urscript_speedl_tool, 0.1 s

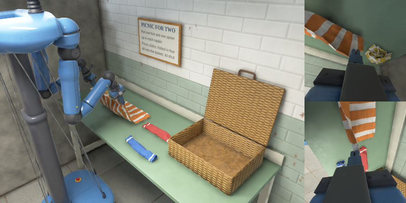R -223 748 1413, 26 93 25, 69 -36 62, 2. L -468 748 1686, 27 93 24, -80 7 59, 2. Base. Camera 1772, -1 47 88, 100 3 0

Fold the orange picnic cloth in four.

speedl(in_tool([0.006, -0.115, 0.042, 0.35, -0.05, -0.01]), a=5) # right
rq_move(246) # right
speedl(in_tool([0.114, 0.024, 0.042, -0.08, 0.29, 0.00]), a=5) # left
rq_move(247) # left
set_base([0.000, 0.000, 0.00])
